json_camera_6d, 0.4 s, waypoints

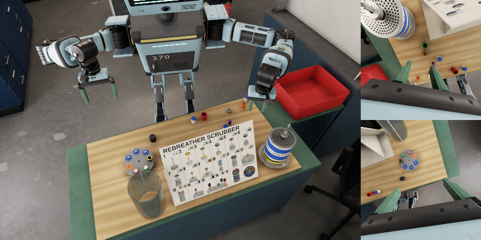R -335 -94 1005, 10 80 59, -97 21 -11, 110. L 352 -53 1088, 4 62 78, -98 -13 15, 46. Base. Camera 1084, -5 -62 -78
{"right": {"position": [-0.335, -0.094, 1.005], "rotation": [0.211, 0.567, -0.796, -0.972, 0.205, -0.111], "gripper": 0.110}, "left": {"position": [0.352, -0.053, 1.088], "rotation": [-0.196, 0.771, -0.606, -0.980, -0.127, 0.155], "gripper": 0.046}, "base": [0.000, 0.000, 0.000]}

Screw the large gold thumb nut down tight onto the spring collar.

{"right": {"position": [-0.335, -0.094, 1.005], "rotation": [0.211, 0.568, -0.796, -0.972, 0.205, -0.111], "gripper": 0.110}, "left": {"position": [0.322, -0.031, 1.085], "rotation": [-0.196, 0.771, -0.606, -0.980, -0.127, 0.155], "gripper": 0.046}, "base": [0.000, 0.000, 0.000]}
